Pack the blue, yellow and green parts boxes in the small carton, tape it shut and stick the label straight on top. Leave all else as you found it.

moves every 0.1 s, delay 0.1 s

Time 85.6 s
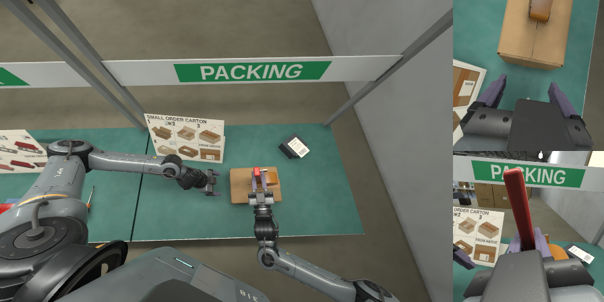C569 R529655287495500600596473505026e598632189 L487693280550587503505500400088e382609286 E522569

R437511496500500483500e446531499 L450497508
R437513496501500482500e442528495 L451500510
R440516496500499482500e443522496 L452501512
R443518496500500482500e445516500 L451502513
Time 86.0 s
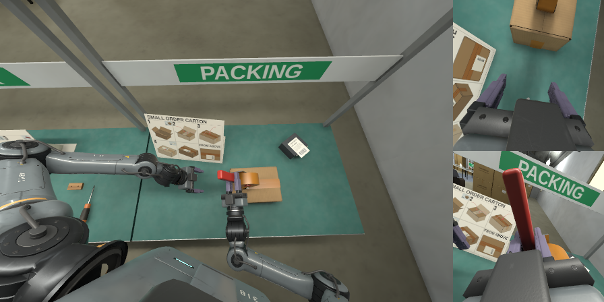C569 R502658286495499600584446504026e576645190 L465692283550587503505500400088e366594279 E522569

R446519496500500483500e446512495 L452503514
R450519496500499485500e450508494 L452503513
R463516496500499488500e462504498 L452503513
R476512498500500493500e473501496 L456502512
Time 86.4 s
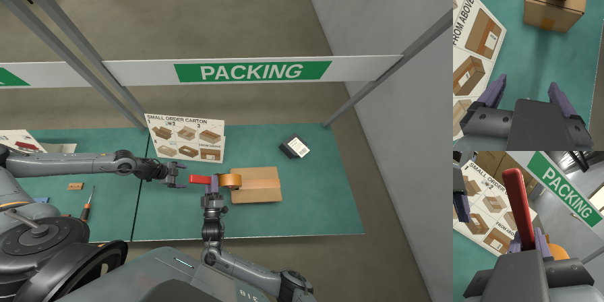C569 R480665284495499600565424503026e553651189 L443693289550587503505500400088e358581271 E522569

R488507499500500498500e485500495 L473501508
L491501502
hold
hold
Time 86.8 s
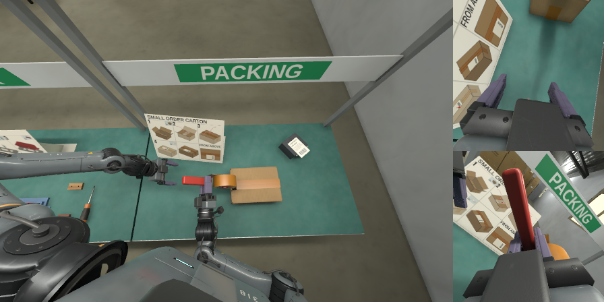C569 R476668284495500600560420503026e545651188 L434693292550587503505500400088e355575268 E522569

R492505499500500499500
R484507499500500497500
R481504499500500498500
R485501499
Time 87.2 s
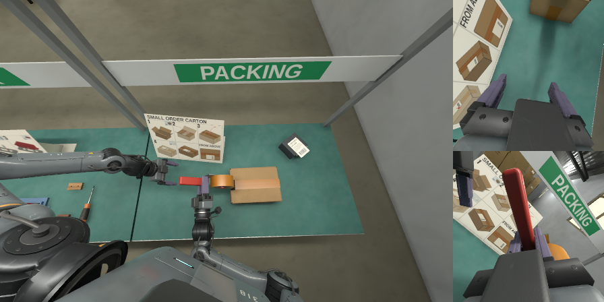C569 R472669284495500600557418503026e542651188 L434693292550587503505500400088e355576268 E522569

R490500499500500501500
R493501500
R495504501500500498500
R498508500
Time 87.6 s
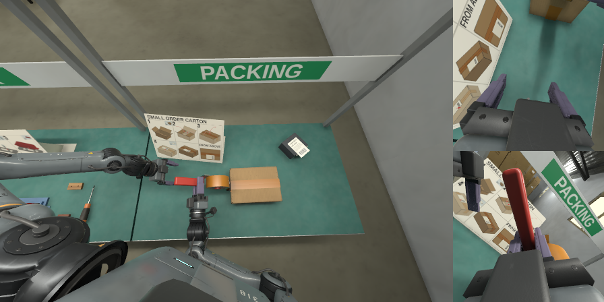C569 R467670283495500600557418503026e536651188 L434693292550587503505500400088e355575268 E522569

R503510500500499498500 L500500500
R505512501
R506513501
R505514500
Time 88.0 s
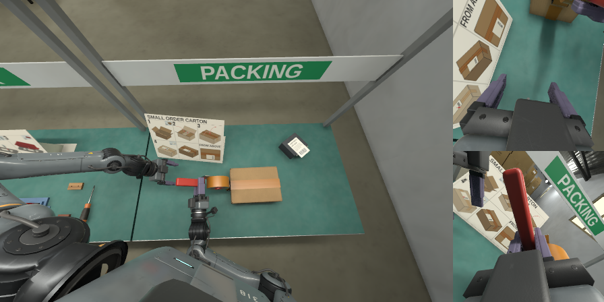C569 R467675283494500600558418504026e536650188 L434693292550587503505500400088e355575268 E522569

R504515500
R504516501
R503514501
R505511501500501498500
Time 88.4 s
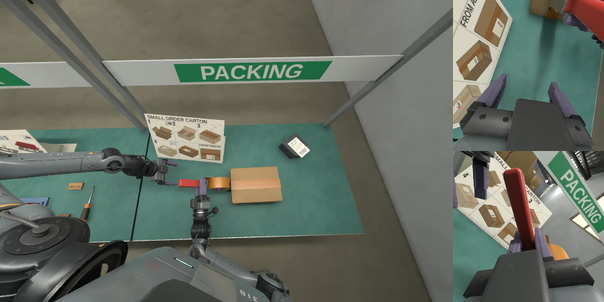C569 R468682283494500600558419504026e534650187 L434693292550587503505500400088e355575268 E522569

R512500501500501504500
R521488501500500511500e525503498
R527481502499500516500e533503497
R528480502499500517500e532502494
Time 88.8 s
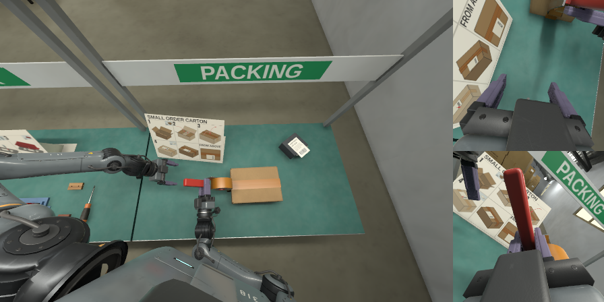C569 R474680284494500600569428504026e537651186 L434693292550587503505500400088e355575268 E522569

R529482502500500517500e531500493
R527485502500501515500e526499494
R508490501
R486495500501500496500
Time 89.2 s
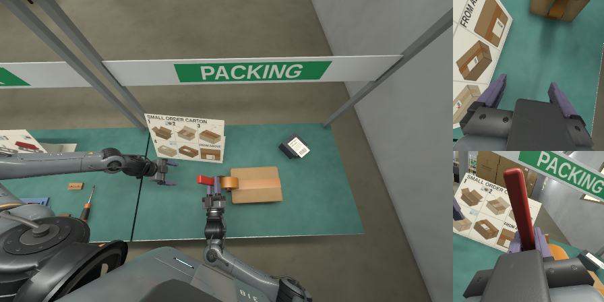C569 R484674284494501600586449505026e550651183 L434693292550587503505500400088e355575268 E522569

R475488499501500494500
R476477499500500496500
R484467500
R491464500
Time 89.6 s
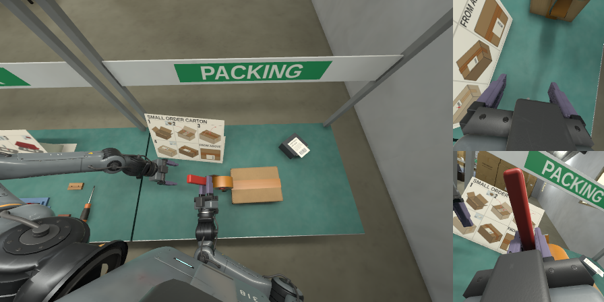C569 R475666284495501600583444505026e544651184 L434693292550587503505500400088e355575268 E522569

R496476500
R499491500
hold
hold
hold
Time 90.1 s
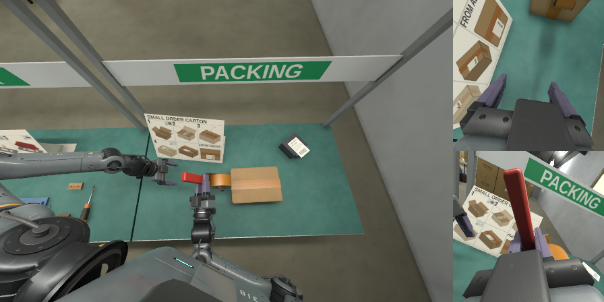C569 R473658284494500600583444505026e544651184 L434693292550587503505500400088e355575268 E522569

hold
R499500501
hold
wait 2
R500484500e503500505
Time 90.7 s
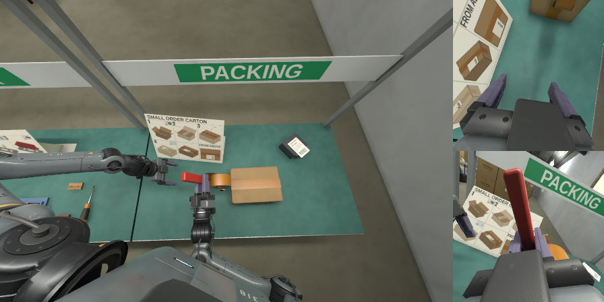C569 R473658284494500600583444505026e543651184 L434693292550587503505500400088e355575268 E522569

R503470501500500498500
R518469502498500494500
R535478501495499489500
R547489501493499484500
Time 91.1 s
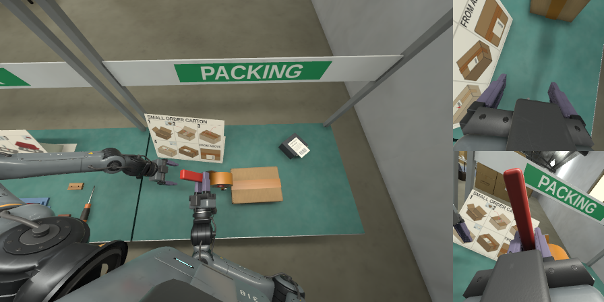C569 R476649284495502600581442506026e547651185 L433693292550587503505500400088e355575268 E522569

R552498501491498480500e547494499
R552504500490497478500e550490500
R552507499489496477500e549486498
R552509498489495478500e549482496
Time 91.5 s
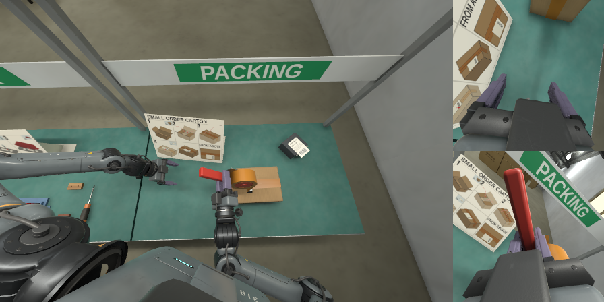C569 R498647284494518598561423518026e567648185 L434693292550587503505500400088e355575268 E522569

R553510497490495479500e551478496
R552511497490494479500
R552511497490493480500
R552512497490492481500
